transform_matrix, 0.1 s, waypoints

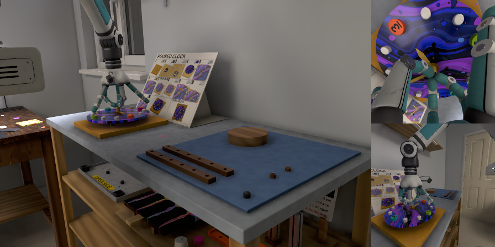R 533 393 75, 0 -1 -100, 0 100 -1, 5, tips 0 -10 133, 109 -35 133, 7 8 132, -7 8 133, -111 -36 131. Base. Camera 19 -708 295, 59 77 -24, 79 -61 -4
matrix: -1.000 -0.003 -0.001 0.533 -0.003 1.000 -0.006 0.393 0.001 -0.006 -1.000 0.075; gripper: 0.005; thumb: 0.000 -0.010 0.133; index: 0.109 -0.035 0.133; middle: 0.007 0.008 0.132; ring: -0.007 0.008 0.133; little: -0.111 -0.036 0.131
base: 0.000 0.000 0.000

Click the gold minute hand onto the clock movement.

matrix: -1.000 -0.003 -0.001 0.533 -0.003 1.000 -0.005 0.393 0.001 -0.005 -1.000 0.075; thumb: 0.000 -0.011 0.133; index: 0.111 -0.036 0.131; middle: 0.006 0.009 0.132; ring: -0.006 0.009 0.133; little: -0.113 -0.037 0.128
base: 0.001 0.000 0.000
